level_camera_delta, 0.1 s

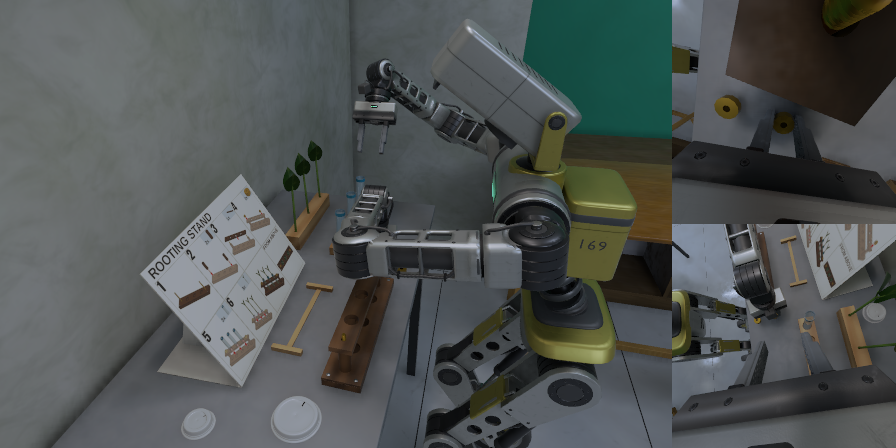R 74 437 1105, -17 82 -55, -96 0 29, 48. L 73 709 944, 0 100 0, -99 0 13, 27. Base. Camera 722, -2 52 86, 100 4 0

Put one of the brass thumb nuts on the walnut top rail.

L500494500500500500490 B500500500
